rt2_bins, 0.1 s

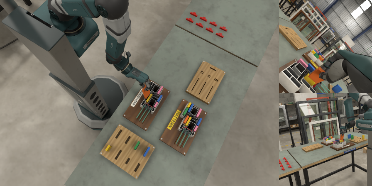R 59 -424 1028, -8 -38 -92, 6 -93 37, 6, tips 15 36 124, 21 56 126, 4 57 125. Base. Camera -276 -583 1960, 29 17 -94, 54 -84 2

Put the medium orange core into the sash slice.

0 128 128 120 128 128 128 255 128 128 128 128 128 128 128 128 128 128 128 128
